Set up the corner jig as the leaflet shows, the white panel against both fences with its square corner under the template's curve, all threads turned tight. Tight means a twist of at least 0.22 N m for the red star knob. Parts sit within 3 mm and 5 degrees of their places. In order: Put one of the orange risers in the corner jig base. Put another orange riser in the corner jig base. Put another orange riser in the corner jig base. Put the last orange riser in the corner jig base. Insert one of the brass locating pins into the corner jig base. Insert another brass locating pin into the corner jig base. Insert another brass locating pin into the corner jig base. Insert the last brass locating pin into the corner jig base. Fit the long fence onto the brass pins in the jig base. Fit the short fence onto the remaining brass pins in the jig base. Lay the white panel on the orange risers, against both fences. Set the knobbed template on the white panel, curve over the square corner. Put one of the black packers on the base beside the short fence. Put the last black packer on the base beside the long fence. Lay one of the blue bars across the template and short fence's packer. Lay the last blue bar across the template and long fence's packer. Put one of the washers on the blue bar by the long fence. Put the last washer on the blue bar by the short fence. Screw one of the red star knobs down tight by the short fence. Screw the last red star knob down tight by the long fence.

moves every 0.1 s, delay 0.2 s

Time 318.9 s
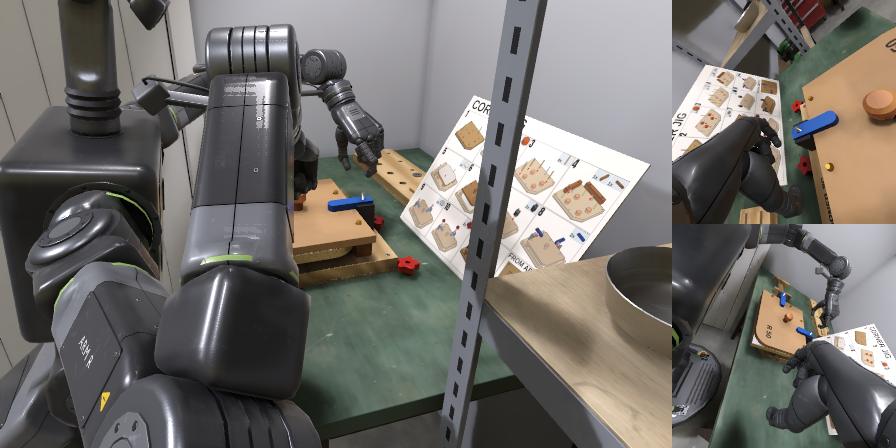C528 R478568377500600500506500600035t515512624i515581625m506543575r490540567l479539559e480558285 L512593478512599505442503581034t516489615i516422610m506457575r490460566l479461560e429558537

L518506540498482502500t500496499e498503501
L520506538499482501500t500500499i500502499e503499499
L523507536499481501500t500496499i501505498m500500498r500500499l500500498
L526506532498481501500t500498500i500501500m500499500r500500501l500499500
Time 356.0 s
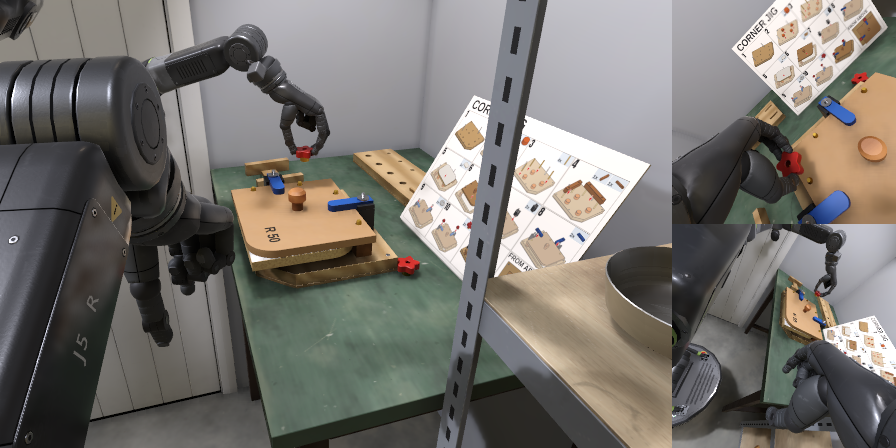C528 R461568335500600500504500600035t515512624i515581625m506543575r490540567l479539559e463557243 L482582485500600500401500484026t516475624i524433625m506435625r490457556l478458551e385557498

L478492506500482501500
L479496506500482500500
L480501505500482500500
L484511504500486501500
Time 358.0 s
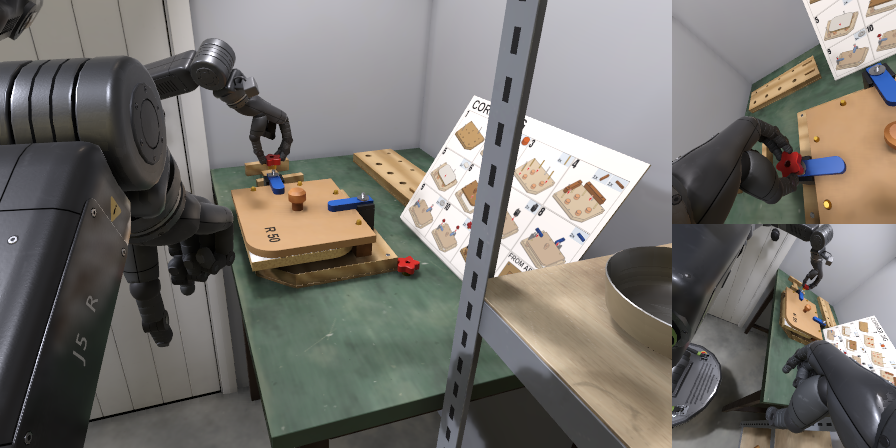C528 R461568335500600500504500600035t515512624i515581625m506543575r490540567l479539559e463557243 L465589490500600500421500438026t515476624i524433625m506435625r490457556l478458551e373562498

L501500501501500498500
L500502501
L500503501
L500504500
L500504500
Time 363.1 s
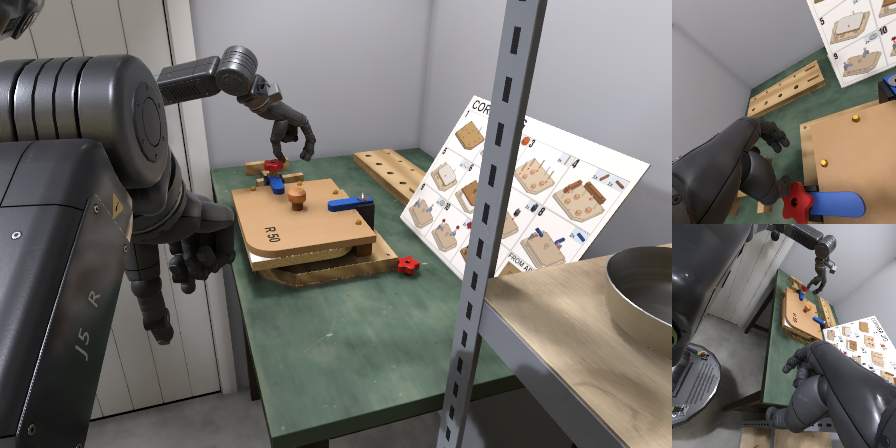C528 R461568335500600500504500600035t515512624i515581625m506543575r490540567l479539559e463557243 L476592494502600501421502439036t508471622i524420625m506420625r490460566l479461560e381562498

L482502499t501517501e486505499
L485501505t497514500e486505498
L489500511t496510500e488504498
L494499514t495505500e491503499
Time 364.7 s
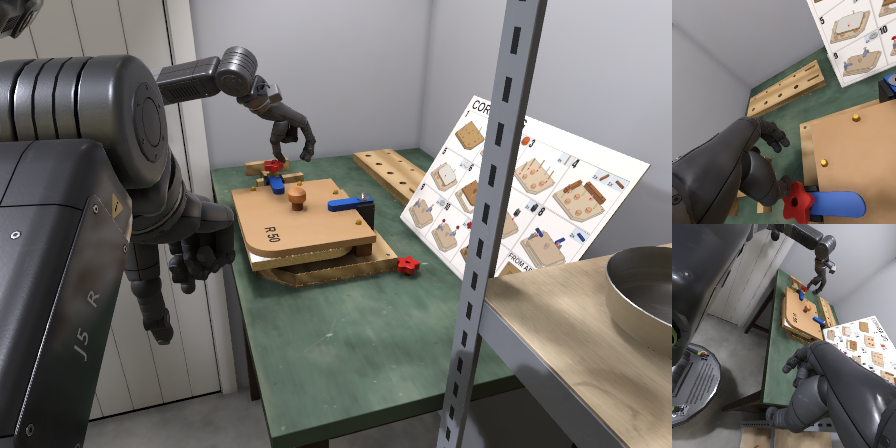C528 R461568335500600500504500600035t515512624i515581625m506543575r490540567l479539559e463557243 L476592495502600501421502439036t508472621i524420625m506420625r490460566l479461560e380561498

L482501500t502518501
L484500506t498514500
L489500510t497510500
L494499513t496505500
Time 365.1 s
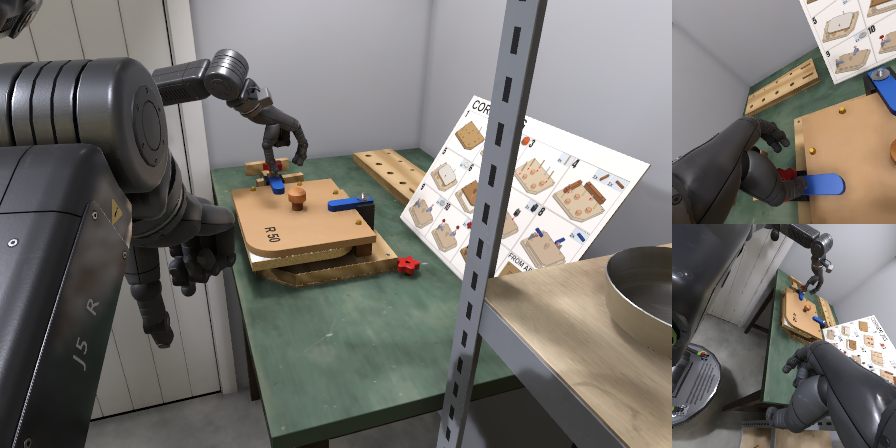C528 R461568334500600500504500600035t515512624i515581625m506543575r490540567l479539559e463557243 L471593491502600501421502438051t525486624i524420625m506420625r490460566l479461560e376562498

L501499514t495501500
L506500514t493497500
L511500510t492493500
L515500506t493490500
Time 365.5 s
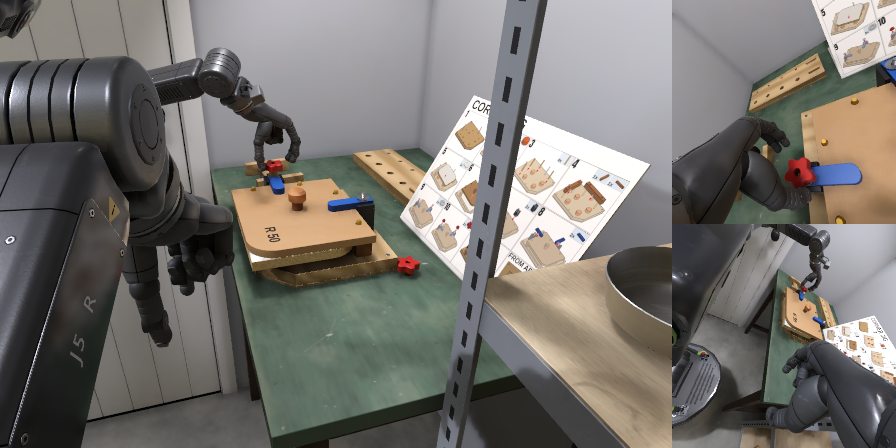C528 R461568335500600500504500600035t515512624i515581625m506543575r490540567l479539559e463557243 L468593496501600500421501438063t523499624i524420625m506420625r490460566l479461560e373564498

L517500499t497488500
L517499493t502488501
L514499487t508488501
L510499482t513490502
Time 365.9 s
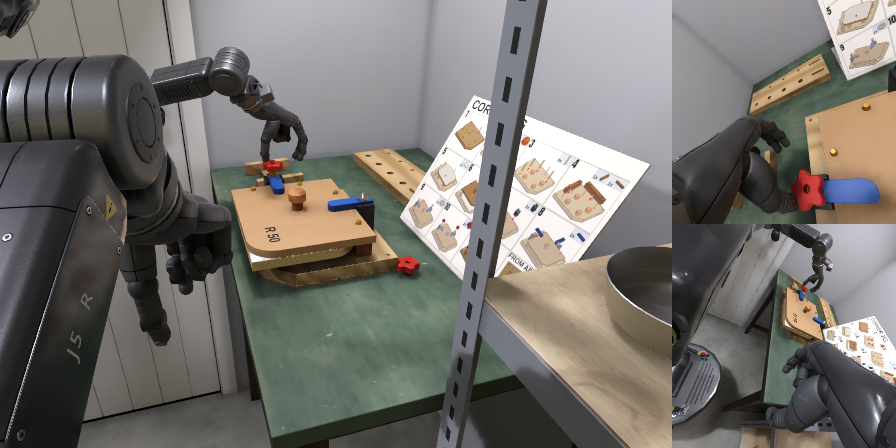C528 R461568335500600500504500600035t515512624i515581625m506543575r490540567l479539559e463557243 L472593499501600500421501438061t506496623i524420625m506420625r490460566l479461560e376563498

L504500478t514495502
L496501478t515505502
L488502484t514514502
L483502492t510519502
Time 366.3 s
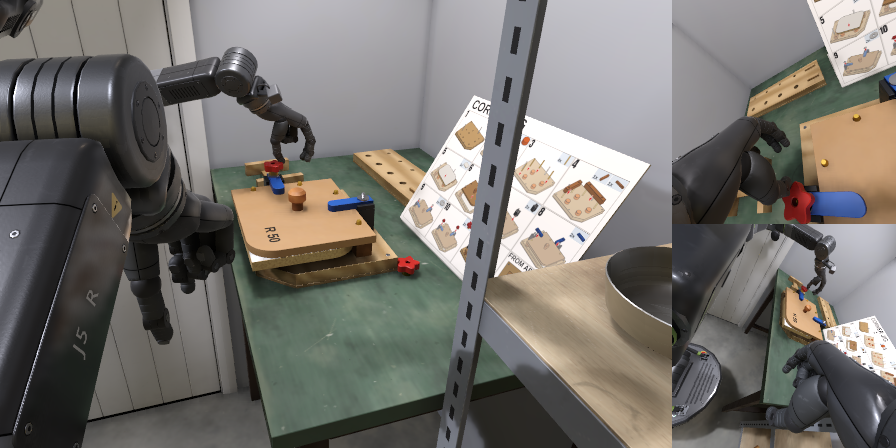C528 R461568335500600500504500600035t515512624i515581625m506543575r490540567l479539559e463557243 L476592495502600501421502439037t507472622i524420625m506420625r490460566l479461560e380562498

L482502500t504518501
L484501506t499514500
L489500510t498510500
L494499511t496506500
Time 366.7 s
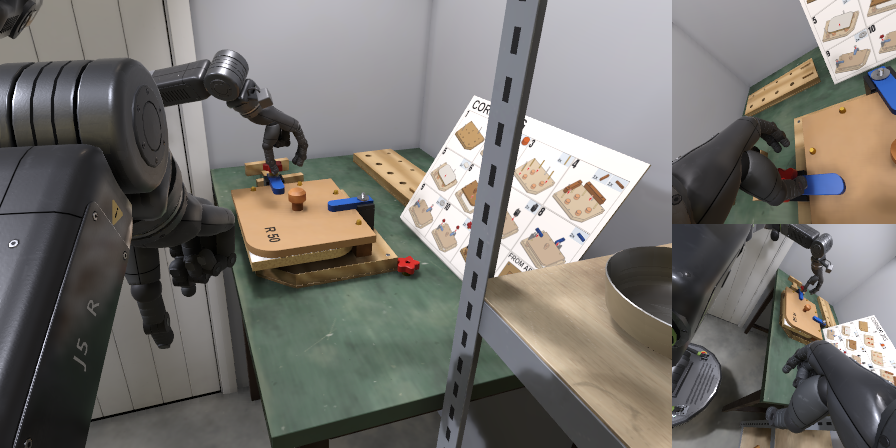C528 R461568334500600500504500600035t515512624i515581625m506543575r490540567l479539559e463557243 L471593491502600501421502438051t525486624i524420625m506420625r490460566l479461560e376563498

L495499502t495502500
L495500491t493498500
L495500486t491495500
L496499488t494492500
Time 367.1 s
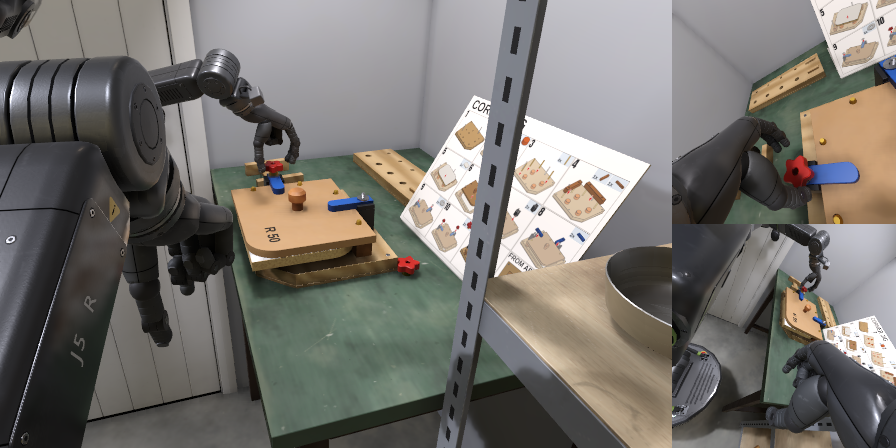C528 R461568335500600500504500600035t515512624i515581625m506543575r490540567l479539559e463557243 L467593494502600501421502438061t523496624i524420625m506420625r490460566l479461560e372564497

L498499493t497493500
hold
hold
Lt500499500
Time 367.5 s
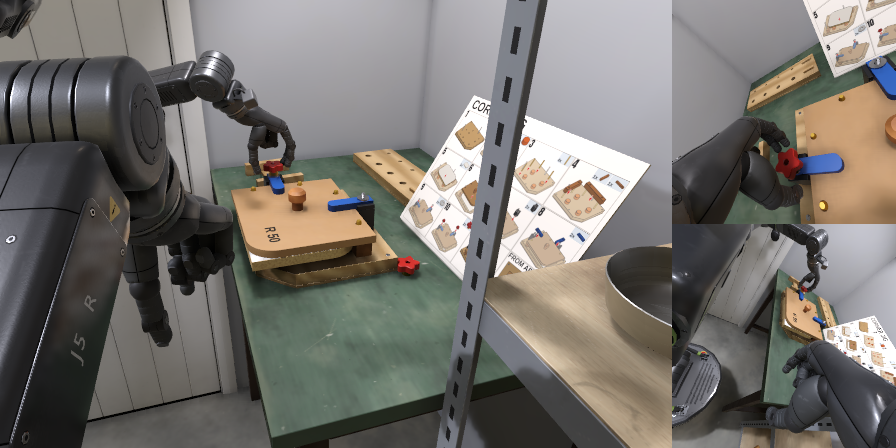C528 R461568335500600500504500600035t515512624i515581625m506543575r490540567l479539559e463557243 L465593490502600501421502438054t515489624i524420625m506420625r490460566l479461560e371564497

L500499499t500497500i500503500m500502500
Lt500495500i500505500m500504500
Lt500495500
Lt500496500i500505500m500504500
Lt500496500i500505500m500504500
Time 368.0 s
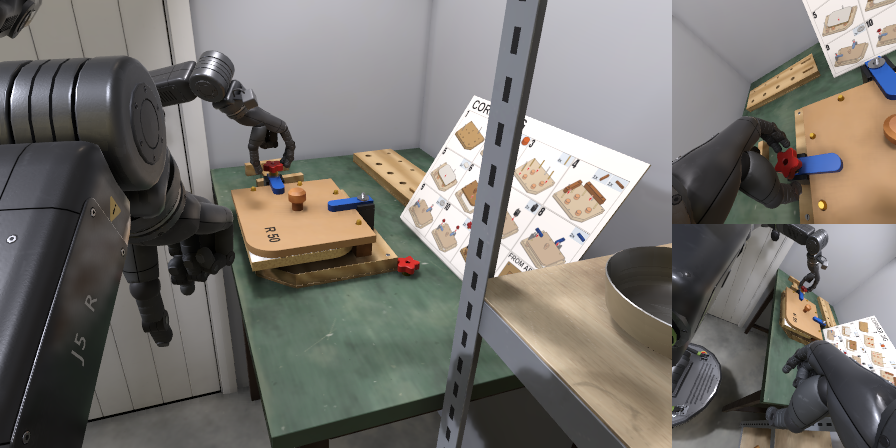C528 R461568335500600500504500600035t515512624i515581625m506543575r490540567l479539559e463557243 L465593489502600501421502438048t515485624i524422625m506422625r490460566l479461560e371564497

Lt500496500i500505500m500504500
Lt500496500i500504500m500499500
Lt500496500i500504500
Lt500496500i500504500
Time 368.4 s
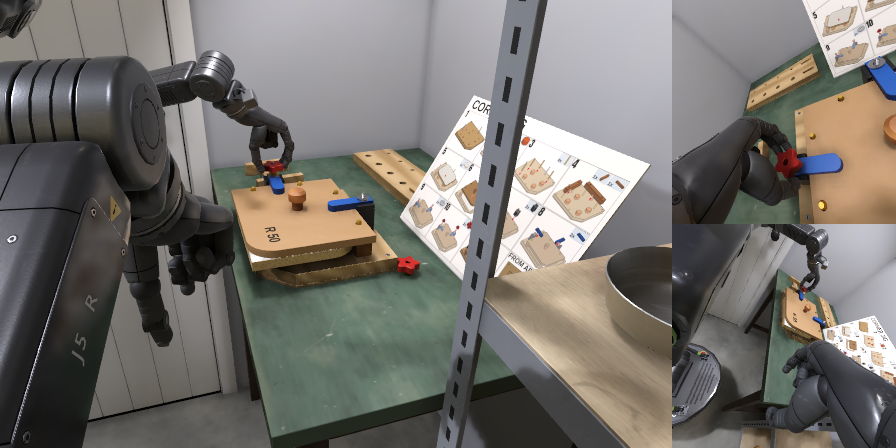C528 R461568335500600500504500600035t515512624i515581625m506543575r490540567l479539559e463557243 L465593489502600501421502438038t515480624i524429625m506425625r490460566l479461560e371564497

Lt500496500i499500500
Lt500491498i499505499m500505499r500500499l500500499
Lt501481494i498511497m500510497r500500497l500500497
Lt502471490i498516495m500515496
Li498516495r500500497l501500497
L500499500500502500500t502471490i498517495m500515496r500500497l501499498
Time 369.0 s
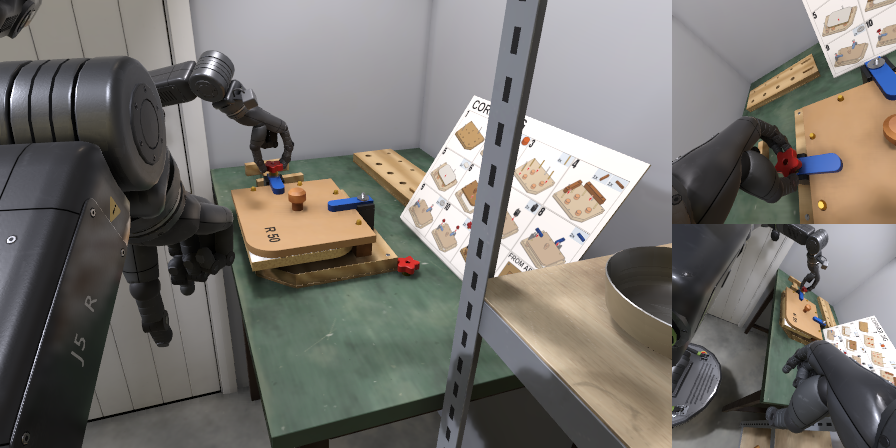C528 R461568335500600500504500600035t515512624i515581625m506543575r490540567l479539559e463557243 L465593489502600501421502438032t516475624i524431625m506425625r490460565l479461558e371564497

L500499500500512500500r500500497l501499498
L500499500500524500500t502470489r500500497l500500498
L499499500500529500500t503469488m499515495r500500497l500500498
L499499500500530500500l500500498
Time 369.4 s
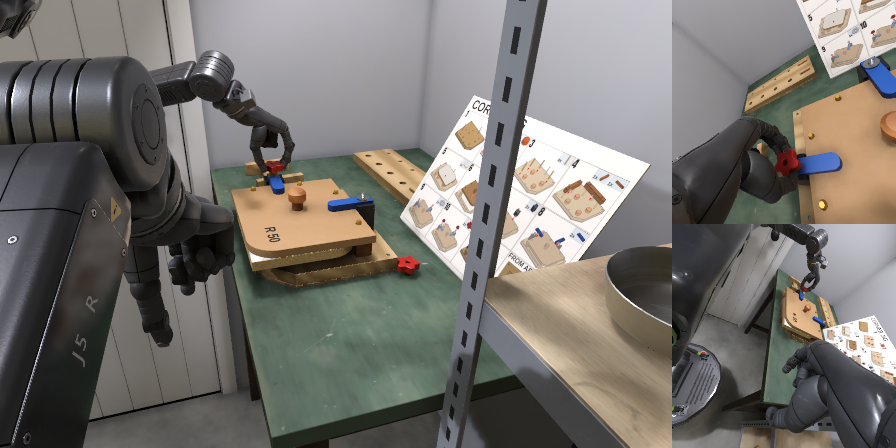C528 R461568335500600500504500600035t515512624i515581625m506543575r490540567l479539559e463557243 L465593489501600501417501444030t515475624i523433625m507427625r490460561l479460555e370565497

L500499500500531500500i498517495r500499497l500499498
L500499500499530500500l500499498
L500499500499530499500
L500499499500530499500
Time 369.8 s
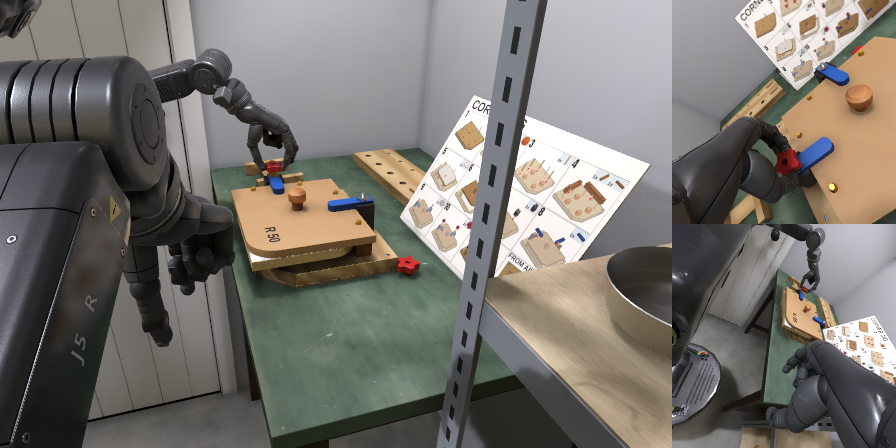C528 R461568335500600500504500600035t515512624i515581625m506543575r490540567l479539559e463557243 L465593489501600500401501486029t516474624i523432625m506427625r490460558l479459553e366566496

L500499499500530500500r500498499
L500499499500531500500
L500499499500531500500
L500499499501530500500
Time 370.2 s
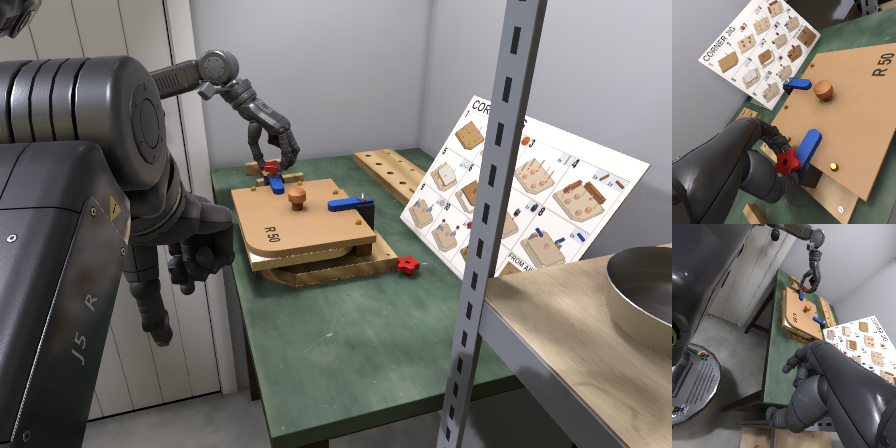C528 R461568335500600500504500600035t515512624i515581625m506543575r490540567l479539559e463557243 L465593489501600498404502529029t516474624i523432625m506427625r490459557l478459551e368566497

Re499500500 L500499499501530500500e521491503
L500499498500531500500
L500499498500530500500t500469488
Re499500500 L500499498500531500500e528493501
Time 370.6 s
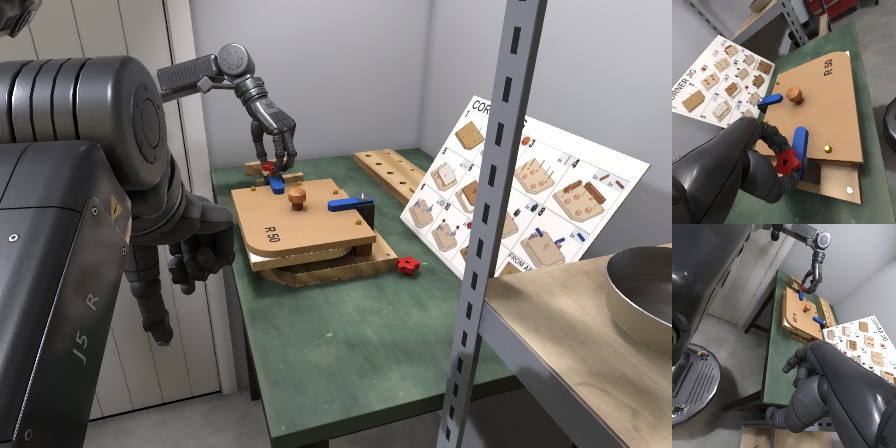C528 R461568335500600500504500600035t515512624i515581625m506543575r490540567l479539559e463557243 L465593490501600498427502568029t517474624i523432625m506427625r490458556l478459551e376564498

L500499498501531500500
L500499498501531500500
L499499498500531501500t496469488m500512496
L499499498500530501500
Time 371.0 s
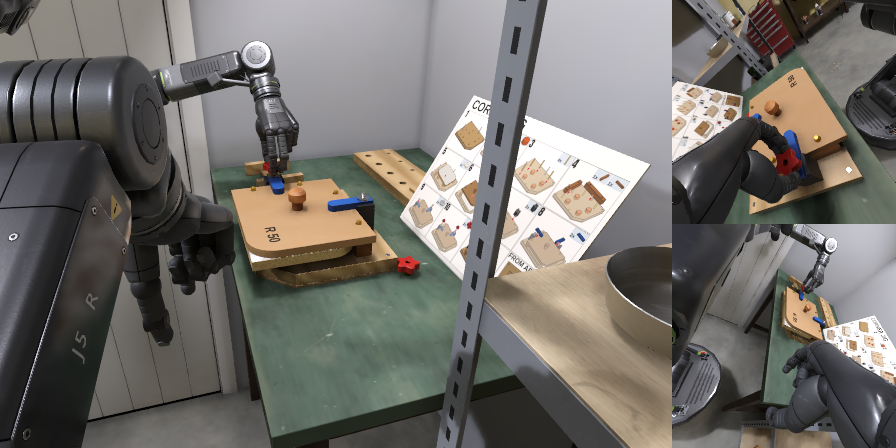C528 R461568335500600500504500600035t515512624i515581625m506543575r490540567l479539559e463557243 L465593490500600498463502593029t519475624i522432625m506429624r490458556l478459551e387561498

L499499498501523500500
L499499498501516500500t493468488m500509497e514495498
Re500500500 L499498499500494500500t491468488i500519494
Le490504501
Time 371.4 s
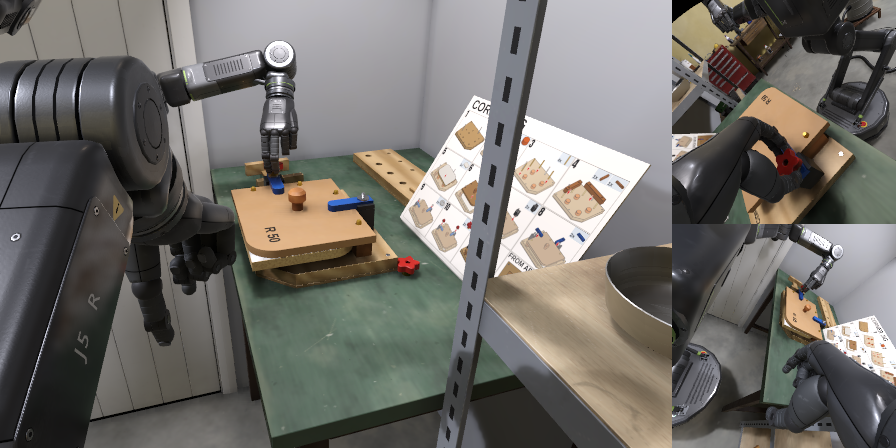C528 R461568335500600500504500600035t515512624i515581625m506543575r490540567l479539559e463557243 L465593490500600498502502600028t522475624i522431625m506431624r490458556l478459551e398560497

Lt490468488i500518494
hold
hold
Lt496482495i500510497m500506498
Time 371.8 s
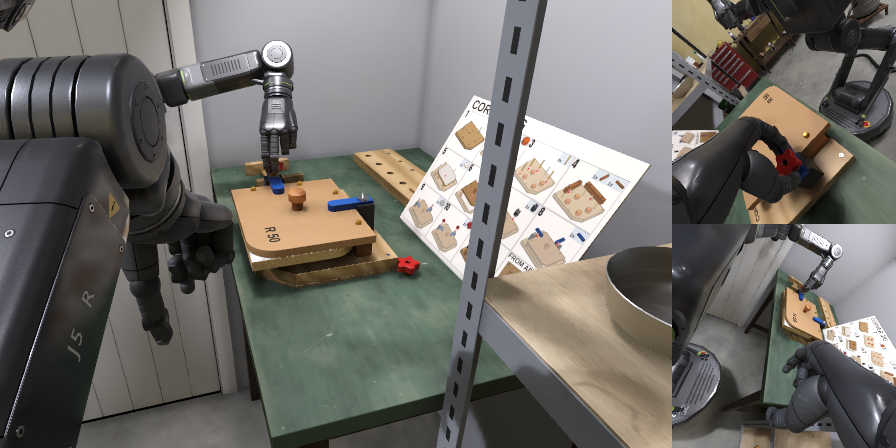C528 R461568335500600500504500600035t515512624i515581625m506543575r490540567l479539559e462556242 L465593490500600498496502600029t519475624i523431625m506430624r490458556l478459551e396560497

Lt499498500i500501500m500501500
L500497499t500501500i500499500m500499500
Li499498500m500498500
L500498499t499501499i499498500m500497500
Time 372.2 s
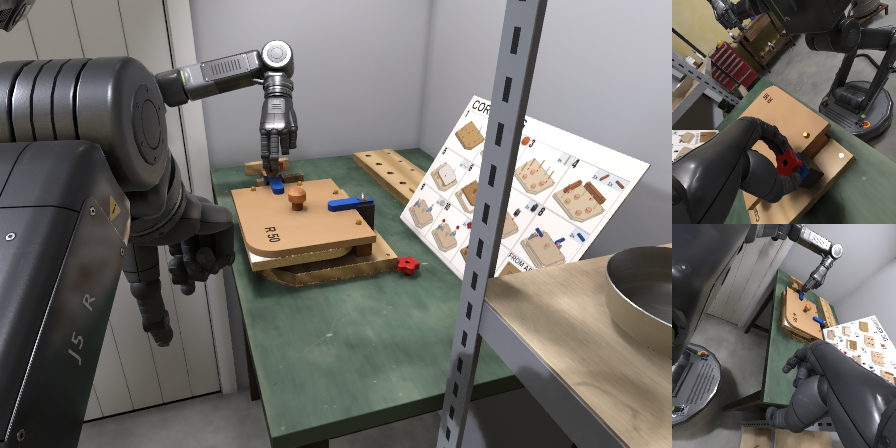C528 R461568335500600500504500600035t515512624i515581625m506543575r490540567l479539559e462556242 L465593490500600498496502600032t519477625i523431626m506429625r490458556l478459551e396560497

L500496499t499501500i500498500m500497500
L500485499t497508500i500493500m500492500r500502502l500501502
L501474498500499500500t496515500i501488500m500487501r500502506l500501503
L506473493500493500500t496514500i501488500
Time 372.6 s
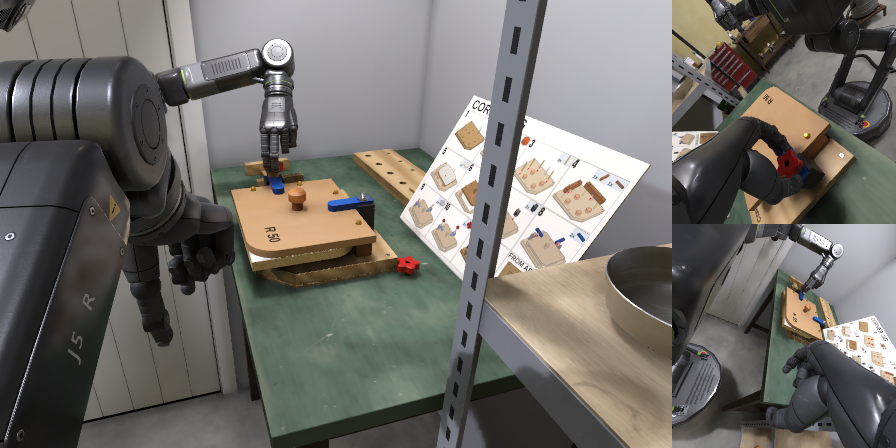C528 R461568335500600500504500600035t515512624i515581625m506543575r490540567l479539559e462556242 L465592490500600498497502600037t520479624i523428626m506426625r490458556l478459551e397560497

L511478489500486501500t498507500i501493500m500495500l501501505
L514488487500482501500t499501500r500500502
L515497486500481500500r500500502l500501504
L515501486500481499500r500500502l500500502
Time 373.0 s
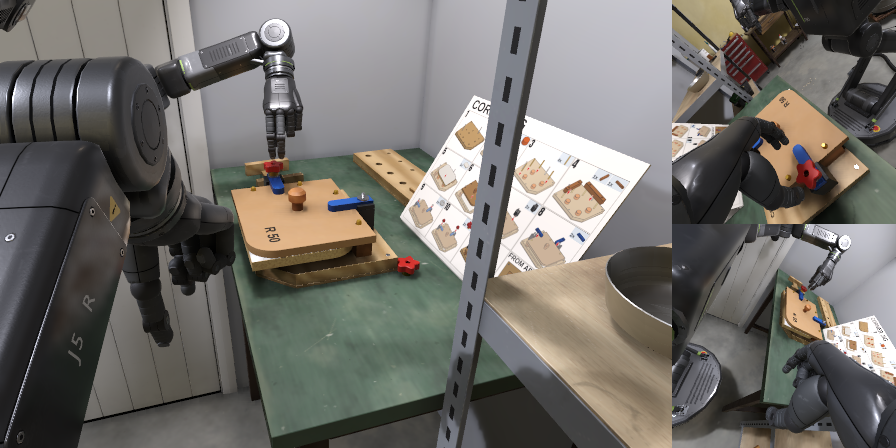C528 R461568335500600500504500600035t515512624i515581625m506543575r490540567l479539559e462556242 L469582486499600498483502599063t516493624i524415626m506414625r490460562l479460556e398557497

L515502486500481500500r500500502l500500502e492498501
Re501502500 L515503486500481500500r500500502
L516503485501481499500
L516503485500481500500
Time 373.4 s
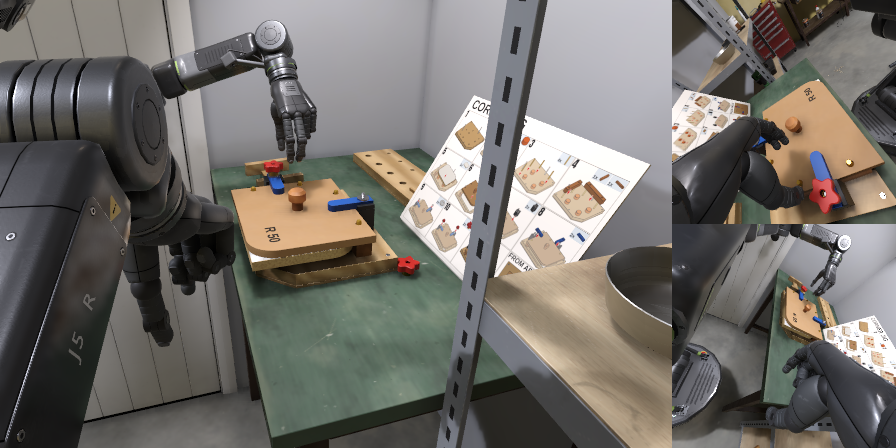C528 R461568335500600500504500600035t515512624i515581625m506543575r490540567l479539559e462556242 L475583480500600498456502590062t515492624i524415626m506415625r490460565l479461559e396557497

L515501486500481499500e497496501
L515503486500481500500e497495500
L515503486500481500500
L515503485500481499500
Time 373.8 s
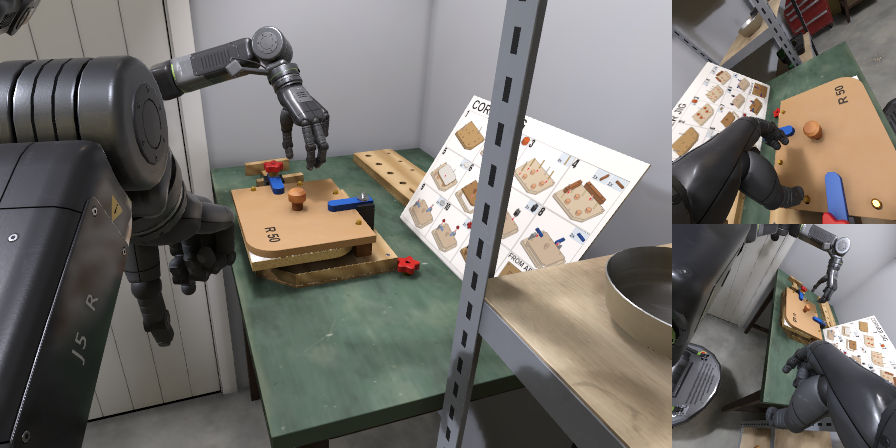C528 R461568335500600500504500600035t515512624i515581625m506543575r490540567l479539559e463557242 L482584474500600499432501574062t515492624i524415626m506415625r490460566l479461560e395557497

L515503485500481499500
L515502486500481500500
L516502486500481500500
L516503485501481500500
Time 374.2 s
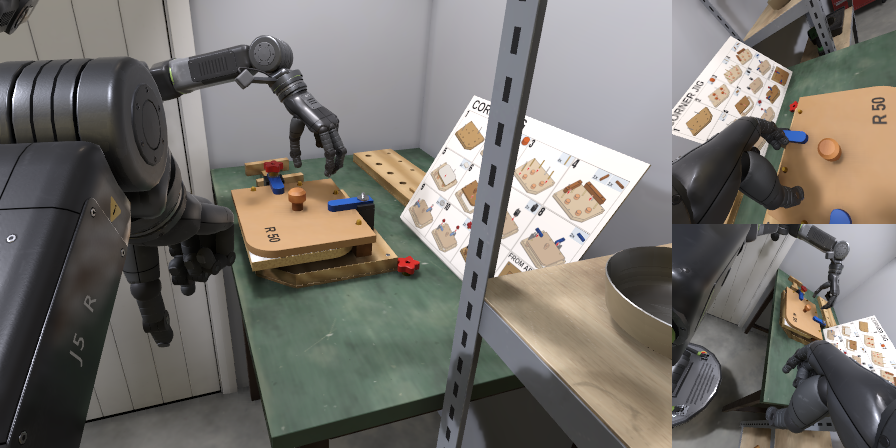C528 R461568335500600500504500600035t515512624i515581625m506543575r490540567l479539559e463557242 L489586468501600498414501552062t515492624i524415626m506415625r490460566l479461560e395556497

L515503485501481500500
L515502486500481500500e512491496
L515502486500481500500e515490495
L516502486500481500500e519488493
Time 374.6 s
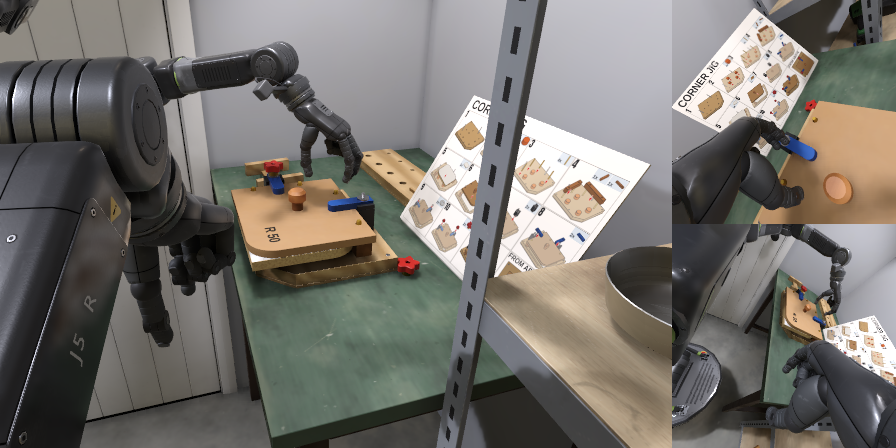C528 R461568335500600500504500600035t515512624i515581625m506543575r490540567l479539559e463557242 L496588462500600500403501525062t515492624i524415626m506415625r490460566l479461560e400553496

L516503486500481500500
L515503486500481500500
L515503485500481500500
L515502486500481500500
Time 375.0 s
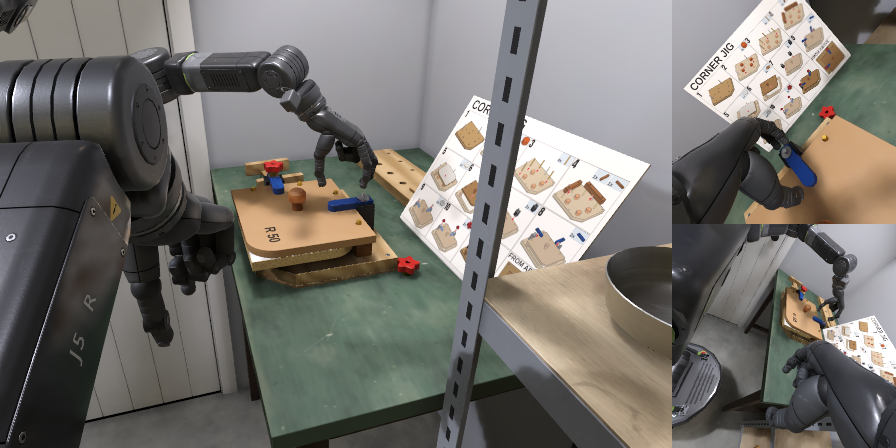C528 R461568335500600500504500600035t515512624i515581625m506543575r490540567l479539559e463556242 L503589456500600500400500497062t515492624i524415626m506415625r490460566l479461560e407548493

L515502486500481500500
L515503486500481500500
L516503486500481500500e528488481
L515502486500481500500e527489480
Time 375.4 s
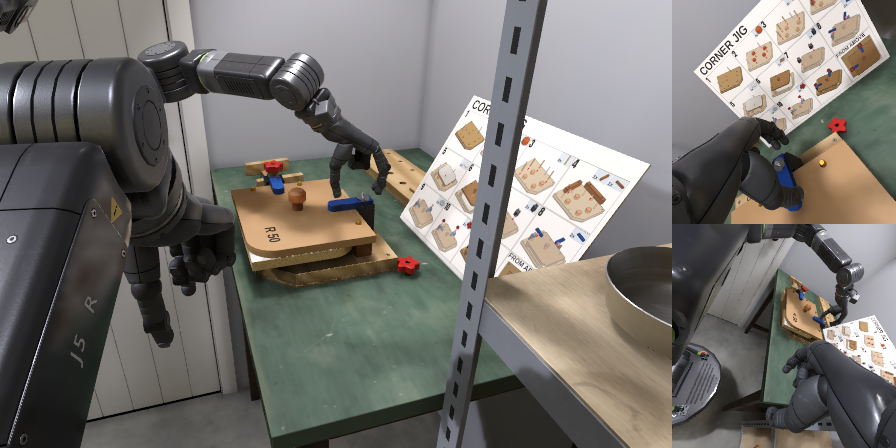C528 R461568335500600500504500600035t515512624i515581625m506543575r490540567l479539559e462556242 L510591450500600499405500469062t515492624i524415626m506415625r490460566l479461560e418545488

L515502486500481499500
L515503486500481500500
L515503486500481500500
L515502486500481500500
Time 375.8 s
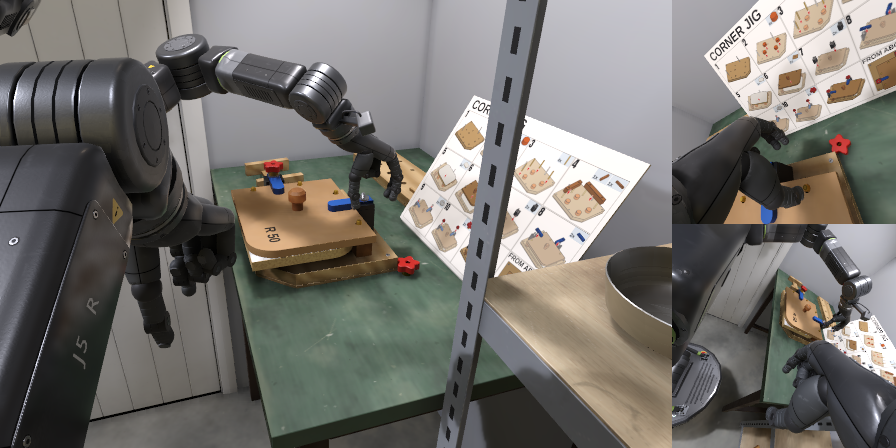C528 R461568334500600500504500600035t515512624i515581625m506543575r490540567l479539559e463557242 L517592444501600499417500444062t515492624i524415626m506415625r490460566l479461560e430541479

L515503486501481500500
L515504486500481500500
L514506487500482500500e525502470
L514509487500482500500e524504469
